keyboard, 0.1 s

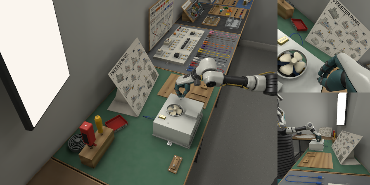R 204 803 925, 0 100 0, -89 0 45, 0, tips 15 40 124, 24 55 126, 6 55 125, -10 41 63, -21 40 57. Base. Camera 927, -2 64 76, 100 3 0

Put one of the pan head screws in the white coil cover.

> f3
